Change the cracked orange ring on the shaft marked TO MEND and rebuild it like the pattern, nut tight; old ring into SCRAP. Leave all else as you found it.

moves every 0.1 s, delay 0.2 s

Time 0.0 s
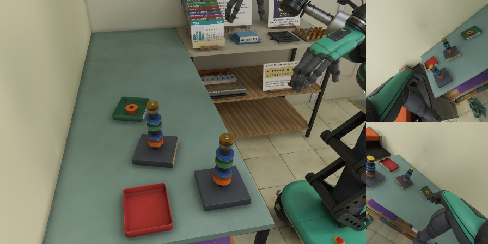C537 R554573499501600500403501476096t515488623i521606624m504606625r487607622l472604602e616573563 L582583406500600500597500524096t515512623i521394624m504394625r487393622l472396602e663577363

hold
B502499502
B506497507
R499500500 L499500500 B511494513
B517491520
B523488526
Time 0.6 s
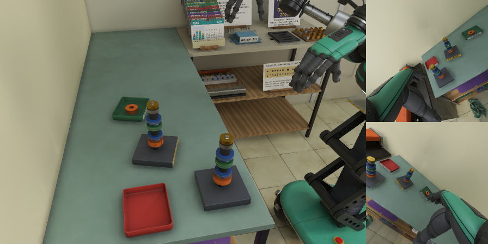C537 R553573497500600500403501475096t515488623i521606624m504606625r487607622l472604602e614573562 L582582404499600500597501525096t515512623i521394624m504394625r487393622l472396602e663577363

B528486531
B532484535
B535483539
B536482542
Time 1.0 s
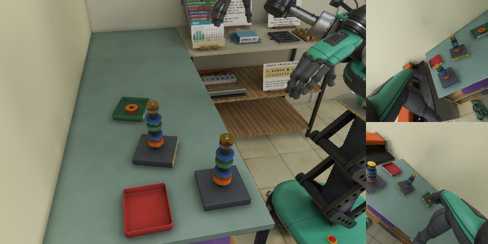C537 R540573487501600500406501467096t515488623i521606624m504606625r487607622l472604602e597573558 L576583397499600500594501533096t515512623i521394624m504394625r487393622l472396602e661577363

B537482543
B538482543
B538482542
B536482541
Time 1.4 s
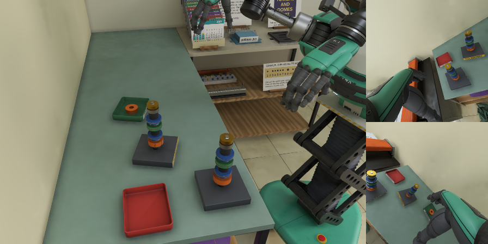C537 R522573470501600501411501455096t515488623i521606624m504606625r487607622l472604602e571573548 L570583386499600500590500545096t515512623i521394624m504394625r487393622l472396602e658577362

B534483538
B530485534
B526487530
B521489525
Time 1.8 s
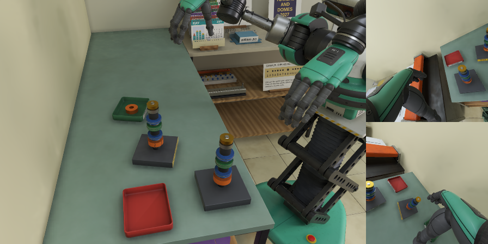C537 R506573450501600501417501444096t515488623i521606624m504606625r487607622l472604602e541573532 L564583373500600500583500556096t515512623i521394624m504394625r487393622l472396602e655577361

B516492518
B510495511
hold
hold
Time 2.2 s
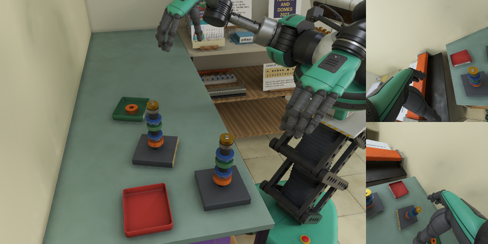C537 R500573441501600501420501439096t515488623i521606624m504606625r487607622l472604602e532573525 L563583367500600500580500560096t515512623i521394624m504394625r487393622l472396602e654577360

hold
hold
hold
hold
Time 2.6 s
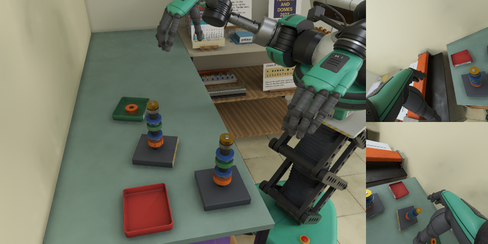C537 R501573441500600501421501439096t515488623i521606624m504606625r487607622l472604602e530573524 L564583367499600500579501561096t515512623i521394624m504394625r487393622l472396602e654577360

R499502500 L499502500e498505499
R500508500e496512497 L500508500e489521497
R499518499e493523495 L499518499e483536494
R498526498501500499500e492530495 L498526498501500499500e481545494
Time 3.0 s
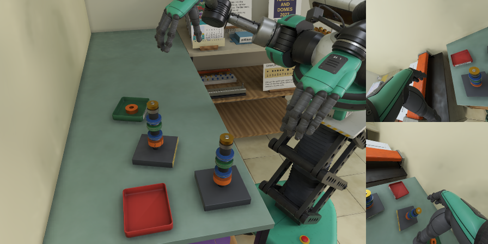C537 R500574441501600501421501439096t515488623i521606624m504606625r487607622l472604602e530574524 L563583367499600500579501561096t515512623i521394624m504394625r487393622l472396602e654578360

R497528498e492530496 L498528498e482545494
R499523499e493528496 L499523499e484539495
R501520501e492528496 L501520501e484536496
R502517502e493525496 L502517502e484534497
